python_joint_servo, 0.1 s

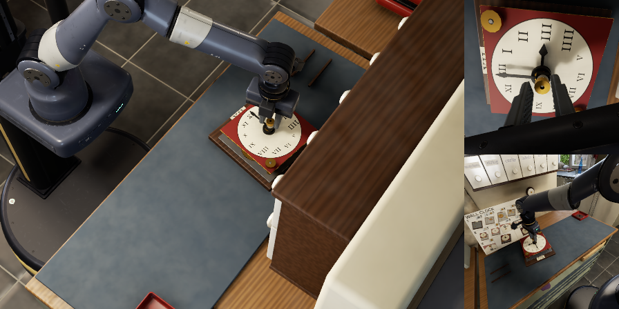R joints -23 44 63 0 73 -81, 563 210 112, 0 1 -100, 97 22 0, 26. Torso joints 504. Base. Camera 991 -561 1478, -28 41 -87, 81 59 1
arm.servo_j([-0.393, 0.766, 1.097, 0.007, 1.276, -1.406])
arm.gripper.move(0.026)
torso.move(0.504)
base.move(0.000, 0.000, 0.000)

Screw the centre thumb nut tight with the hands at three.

arm.servo_j([-0.394, 0.765, 1.101, 0.003, 1.269, -1.779])
arm.gripper.move(0.013)
